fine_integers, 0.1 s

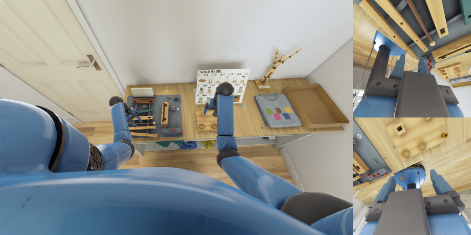R 544 -124 1012, 0 0 -100, 0 -100 0, 94. L 436 371 883, -7 -39 -92, 85 -51 15, 37. Base. Camera 94 14 1708, 47 10 -88, 21 -98 0
54412,-12373,101227,31415,-1,-8,9400,43617,37053,88309,24594,13395,-3669,3726,0,0,0

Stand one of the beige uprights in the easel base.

54411,-12376,101227,31415,0,-4,9400,42496,36678,87144,23172,14812,-4309,3726,0,-1,0
